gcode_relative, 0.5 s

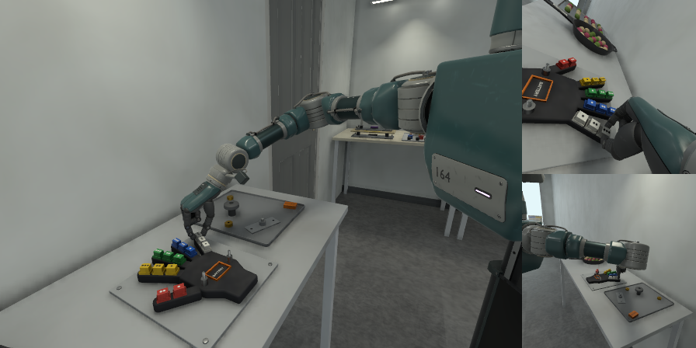R 571 -239 47, 7 5 -100, 85 51 8, 4, tips 14 34 123, 16 61 126, 7 45 63, -10 43 56, -22 42 51. Base. Camera 385 355 407, 2 -95 -31, -100 -1 -3

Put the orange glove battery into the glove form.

G91 G1 X0.1 Y-0.2 Z10.0 A0.0 B0.0 C0.0 S9.0
M100 (thumb) 0.0 -3.3 0.1
M100 (index) 0.0 3.2 0.0
M100 (middle) 0.1 -1.2 4.1
M100 (ring) 0.0 -1.6 3.2
M100 (little) 0.2 -1.6 2.9
